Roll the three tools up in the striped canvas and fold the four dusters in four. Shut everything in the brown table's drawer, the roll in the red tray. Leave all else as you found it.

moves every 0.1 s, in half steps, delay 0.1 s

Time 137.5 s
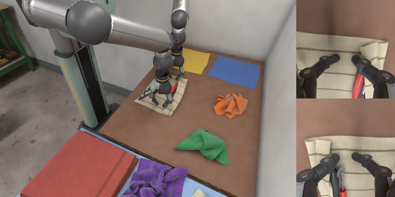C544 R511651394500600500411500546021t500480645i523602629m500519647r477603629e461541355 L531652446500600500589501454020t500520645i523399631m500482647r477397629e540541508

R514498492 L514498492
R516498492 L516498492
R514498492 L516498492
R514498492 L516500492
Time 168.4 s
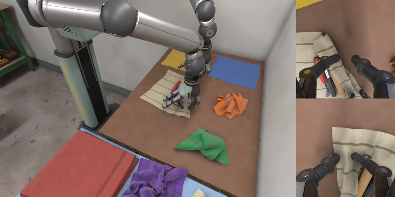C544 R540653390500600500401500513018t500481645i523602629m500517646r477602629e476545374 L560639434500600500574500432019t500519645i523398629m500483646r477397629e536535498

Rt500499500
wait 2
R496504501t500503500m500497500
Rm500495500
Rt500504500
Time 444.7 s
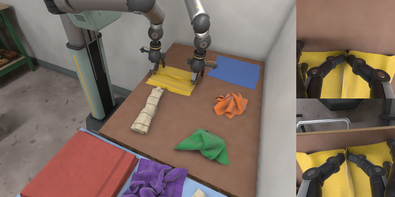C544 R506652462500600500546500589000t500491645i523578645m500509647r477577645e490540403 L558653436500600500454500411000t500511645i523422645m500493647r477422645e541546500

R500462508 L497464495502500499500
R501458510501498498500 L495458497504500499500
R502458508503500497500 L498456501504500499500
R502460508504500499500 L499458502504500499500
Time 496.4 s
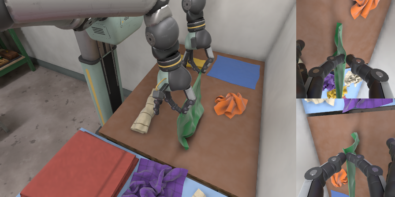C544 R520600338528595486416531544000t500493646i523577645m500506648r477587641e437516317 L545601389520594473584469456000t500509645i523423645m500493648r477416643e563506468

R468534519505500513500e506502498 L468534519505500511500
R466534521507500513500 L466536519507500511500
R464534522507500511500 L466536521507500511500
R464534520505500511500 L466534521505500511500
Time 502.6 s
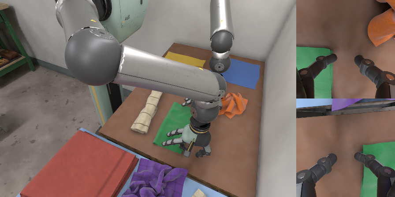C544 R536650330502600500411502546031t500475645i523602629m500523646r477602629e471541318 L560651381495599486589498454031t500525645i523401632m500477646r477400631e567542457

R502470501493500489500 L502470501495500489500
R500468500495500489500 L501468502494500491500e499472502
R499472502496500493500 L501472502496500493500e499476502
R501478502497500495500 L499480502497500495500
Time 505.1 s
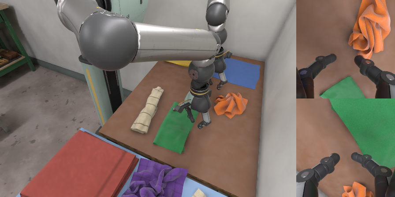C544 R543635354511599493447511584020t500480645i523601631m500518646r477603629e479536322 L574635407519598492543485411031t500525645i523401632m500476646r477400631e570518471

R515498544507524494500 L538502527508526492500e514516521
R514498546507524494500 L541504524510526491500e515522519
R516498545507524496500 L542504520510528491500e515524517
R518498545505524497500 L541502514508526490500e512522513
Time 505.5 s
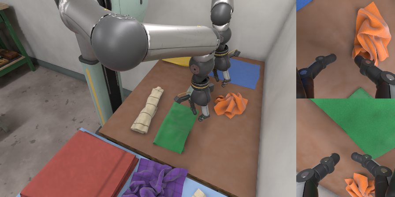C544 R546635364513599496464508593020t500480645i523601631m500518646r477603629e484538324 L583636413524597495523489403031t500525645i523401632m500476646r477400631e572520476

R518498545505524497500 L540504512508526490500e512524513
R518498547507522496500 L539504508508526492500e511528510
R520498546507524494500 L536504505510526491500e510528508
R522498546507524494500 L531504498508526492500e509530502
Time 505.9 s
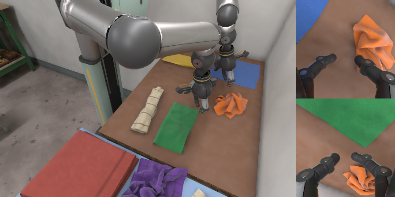C544 R550635374515599499482504598020t500480645i523601631m500518646r477603629e490540328 L592637416529596495502495400031t500525645i523401632m500476646r477400631e575524479

R523500548505524495500 L527504493506524492500e506528500
R525504547503526495500 L526506489504524493500e503522497
R529504548501528496500 L528510487503522495500
R535506549498528494500 L527512485501520498500
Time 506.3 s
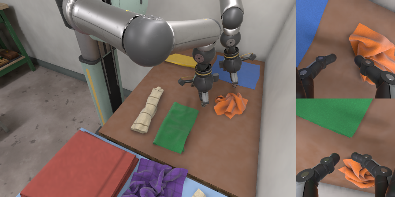C544 R556636384518598499502500600020t500480645i523601631m500518646r477603629e497542333 L599638414534594495482501402031t500525645i523401632m500476646r477400631e576529480

R537512548498528494500 L529516484501522498500e504524499
R541516547498528494500e552506559 L528518480499522496500e507536502
R545518546498528494500e554494566 L528520480499520496500
R547520548498528494500e554500573 L529520478501520498500
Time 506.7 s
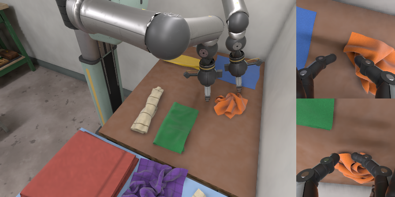C544 R564639394521598494524501597020t500480645i523601631m500518646r477603629e508544344 L606642410534593490466502406032t500525645i523401632m500476646r477400631e577534480

R547520546498528494500 L528520474501520498500e498530484
R537516538498522494500 L519516477499518498500e500532494
R525510526499516496500 L512512482499512498500e500530494
R512504515 L506504490
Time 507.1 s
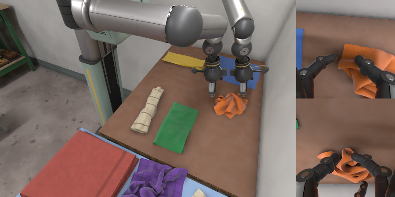C544 R575643404523597489543500590020t500480645i523601631m500518646r477603629e517545359 L612647405534593485453503412032t500525645i523401632m500476646r477400631e577539478

hold
hold
R498498499
hold
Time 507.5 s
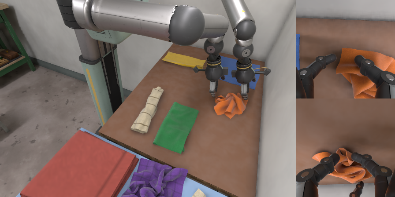C544 R576644406523597488546500589020t500480645i523601631m500518646r477603629e519546362 L613648403534593485451503413032t500525645i523401632m500476646r477400631e577541477

hold
R498498499 L498500501
L498500499
R498498499
hold
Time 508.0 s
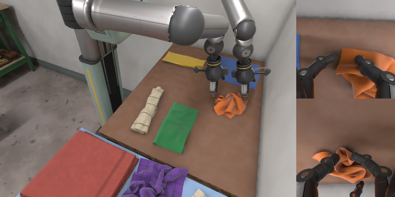C544 R576644406523597488546500589020t500480645i523601631m500518646r477603629e519546361 L613648403534593485451503413032t500525645i523401632m500476646r477400631e577541477

hold
R501500502
R503504503501500498500 L498500499502500501500
R503508505503498497500 L499502496503500505500
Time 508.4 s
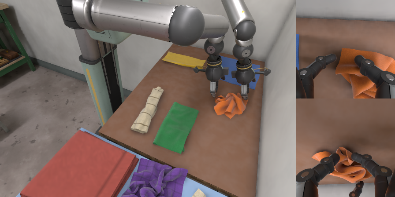C544 R577644406523597488546500589020t500480645i523601631m500518646r477603629e519546361 L613648403534593485451503413032t500525645i523401632m500476646r477400631e577542477

R507508502504498499500 L500502494503500505500
R509510502504498499500 L500504494503500505500
R507512502503498497500 L499506496503502505500
R506512500503498497500 L499506498503500505500
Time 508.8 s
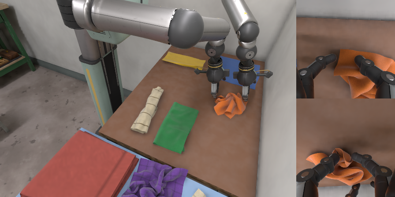C544 R579647406524597491544497590020t500480645i523601631m500518646r477603629e519548361 L614649402529595487451504413032t500525645i523401632m500476646r477400631e576543474

R507512496503498497500 L499506498503500503500
R507512496502498499500 L499508496
R507514494 L498510499
R505512497 L498508501
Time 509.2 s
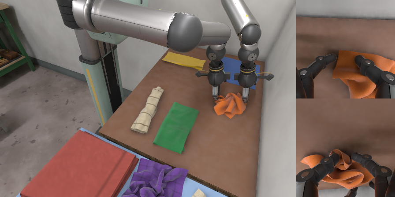C544 R581650406525597493543495590020t500480645i523601631m500518646r477603629e518550361 L614651401527596489450504413032t500525645i523401632m500476646r477400631e575544471

R504508499 L498504501
R502502499 L498502501
hold
hold
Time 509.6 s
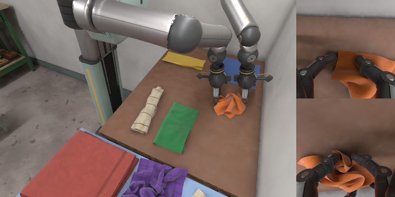C544 R582652405525597493543495590020t500480645i523601631m500518646r477603629e519552361 L614653401527596489450504413032t500525645i523401632m500476646r477400631e575546471

hold
R498498499t500505499i500502498m500497500
R497498497t500506499m500495500
R497498495
R497498495t500505500m500495500
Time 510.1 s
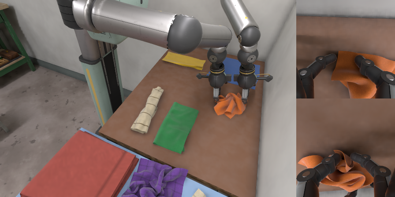C544 R582651405525597493543495590013t500484645i523600631m500515647r477603629e518552361 L614653401527595489450504413032t500525645i523401632m500476646r477400631e575546471

R497498495t500505500m500495500
Rm500495500
R498498499t500505500m500495500
Rt500505500m500495500
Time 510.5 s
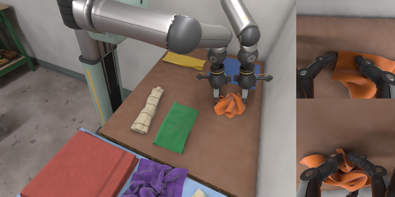C544 R582651404525596493543495590003t500488645i523600632m500510647r477603629e518551360 L614653401527595489450504413032t500525645i523401632m500476646r477400631e575546471

Rt500505500m500495500
Rt500505500m500494500
Rt500506499m500493499
Rt500503499m500494498
Rt500507497i500502498m500489495r500498502
Rt500511495i500499501m500483492r500494505
Rt500514493i500495504m500479489
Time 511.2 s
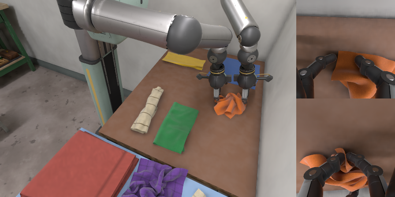C544 R582651404525597493543495590000t500491646i523600632m500507648r477603629e518551360 L614653401527595489450504413032t500525645i523401632m500476646r477400631e575546471

Ri500493505r500494505 L498500501
Ri500493505m500480490r500494505 L498502501
Rt500513494i500493505r500494505 L498502501
Ri500493504r500493505 L500502500
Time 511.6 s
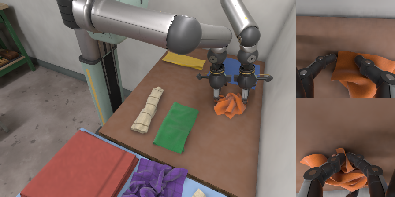C544 R582651404525596493543495590000t500492645i523593637m500506648r477596635e518551360 L614653401527595489450504413032t500525645i523401632m500476646r477400631e575546471

Ri500493504 L500502500
Ri500495503 L498504501
Ri500494503r500496502 L498504501
Ri500494503r500496502 Lt500501501
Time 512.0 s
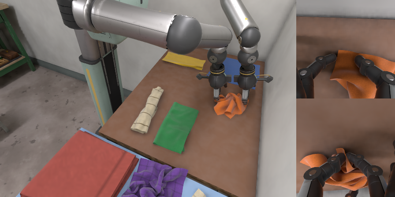C544 R582651404525596493543495590000t500492645i523586641m500506648r477589640e518551360 L615654401527595488450504413031t500525644i523401632m500476646r477400631e575546470

Ri500496502r500495503 Lt500502501
Ri500496502r500495503
Rr500495502 Lt500503501
Rr500497501
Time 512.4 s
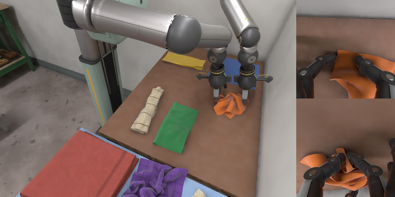C544 R582651404525596493543495590000t500492645i523580644m500506648r477584642e518551360 L615654401527595488450504413031t500524644i523401632m500476646r477400631e575546471

Rr500498501 Lt500501501i500497497m500501500r500497498
Ri500499500r500497501 L498504501t500497501m500505500
L496504499
L495504497t500496500
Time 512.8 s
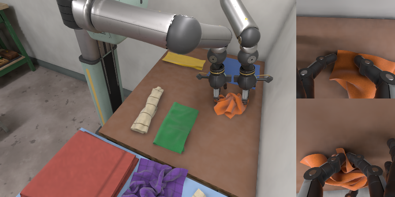C544 R582651404525596493543495590000t500492645i523578645m500506648r477579644e518552360 L614654400527595488450503413027t500523645i523401633m500478646r477398630e575547470

L495504497t500496500m500505500
L497504497t500496500m500505500
L498502499t500497501
L498502499t500497501m500505500
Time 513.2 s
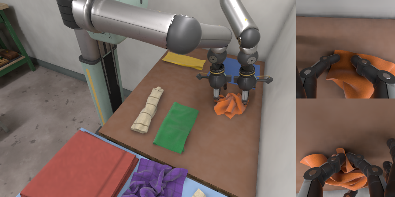C544 R582651404525596493543495590000t500492645i523578645m500506648r477578645e518552360 L614654399527595488450504413017t500518644i523402633m500484646r477398629e574547469

L496504499t500497501m500505500
L496504499t500496500
L496504499t500496500m500505500
L495504497t500496500m500505500
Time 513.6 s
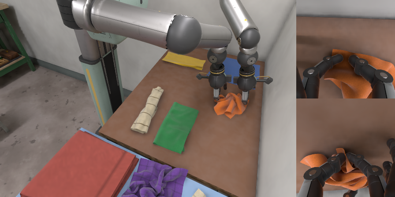C544 R582651404525596493543495590000t500492645i523578645m500506648r477578645e518551360 L613654398527595488450504413008t500514644i523402633m500488646r477397629e574547469

Lm500505500
Lt500497501m500505500
L499502502t500497501m500505500
L499504502t500497501m500505500
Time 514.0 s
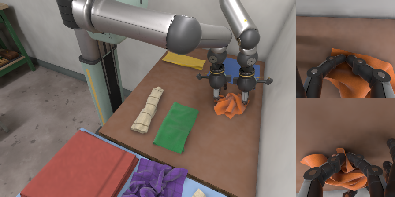C544 R582651404525596493543495590000t500492645i523578645m500506648r477578645e518551360 L613654398527595488450504413000t500510644i523402633m500494647r477397629e573547468

Lt500496501m500506500
Lt500495500
Lt500495500
Lt500494499
Lt500495498m500510496r500501501
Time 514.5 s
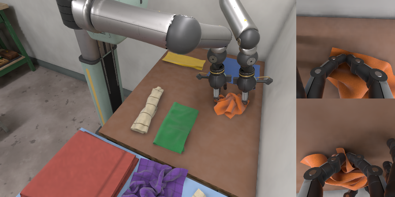C544 R582651404525596493543495590000t500492645i523578645m500506648r477578645e518552360 L613653397527595488450503413000t500508646i523402633m500495649r477397629e573547468

L502506506t500493497m500513494r500502502
L500500508499498502500t500499498m500506496
L498494509493498506500t500509499m500492498r500501500
R498498501 L498490507t500516499m500482498r500499499
L500488508t500516499m500482499
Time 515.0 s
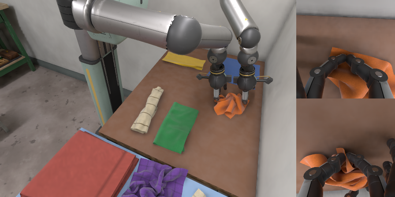C544 R582652404525597493543495590000t500492645i523578645m500506648r477578645e518552360 L613653398525596486451500413000t500510645i523402633m500494648r477399631e574547470

L500492506t500512500m500486500
L502498506
L502500506
hold
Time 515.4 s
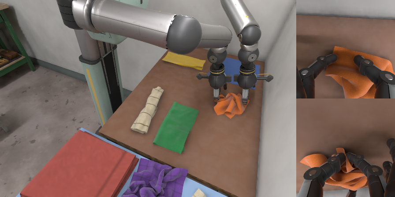C544 R582651404525596493543495590000t500492645i523578645m500506648r477578645e518551360 L613652399525596485451500413029t500524645i523402633m500477647r477398629e575546472

L499500502
L498502501
L498504501
hold
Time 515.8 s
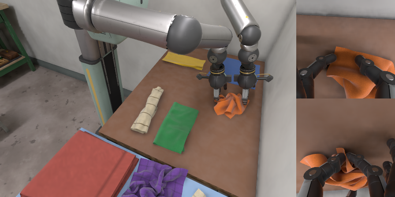C544 R582651404525597493543495590000t500492645i523578645m500506648r477578645e518551360 L613653400525596486451500413032t500525645i523402633m500476647r477398629e575546472

hold
hold
L498500501
L498502501
L498504501
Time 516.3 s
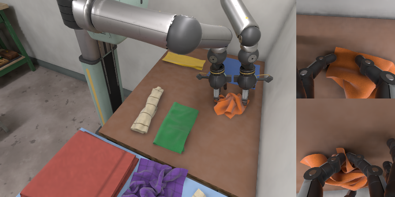C544 R582651404525597493543495590000t500492645i523578645m500506648r477578645e518551360 L614653400525596486451500413032t500525645i523402633m500476647r477398629e575546472

L500504500
L500504500
hold
Lt500501500
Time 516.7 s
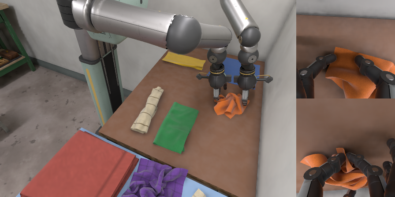C544 R582651404525596493543495590000t500492645i523578645m500506648r477578645e518551360 L614654399525596485451499413031t500525645i523402633m500476647r477398629e575547472

hold
L499504502t500502500
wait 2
Lt500498500m500503500
L498504501t500496500m500505500
hold
Lm500505500
Lt500496500m500505500
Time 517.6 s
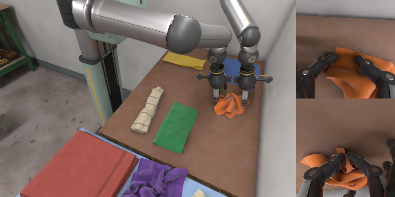C544 R582651404525596493543495590000t500492645i523578645m500506648r477578645e518552360 L614654399525596485451499413026t500523644i523402633m500480646r477398629e575547472

hold
Lm500505500
L499506502t500496500m500505500
hold
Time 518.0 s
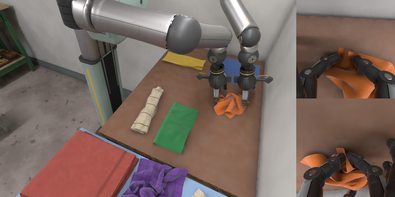C544 R582651404525596493543495590000t500492645i523578645m500506648r477578645e518552360 L614654399525596485451499413019t500521644i523402633m500484646r477398629e575547472

L499504504m500505500
Lt500496500m500505500
hold
L499506504m500505500
